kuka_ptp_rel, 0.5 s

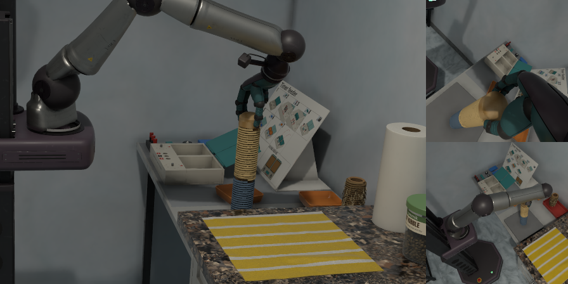R joints 42 44 36 70 9 88 -114, 537 -91 323, -1 0 -100, -22 98 0, 48, tips 15 15 124, 24 77 126, 7 78 126, -10 42 56, -22 42 51. Torso joints 724. Base. Camera -32 -1716 788, 27 92 -30, 96 -26 8

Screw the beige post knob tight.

PTP_REL {A1 2.64, A2 -17.78, A3 -6.43, A4 24.20, A5 16.16, A6 -37.91, A7 33.17}
GRIP(32.7)
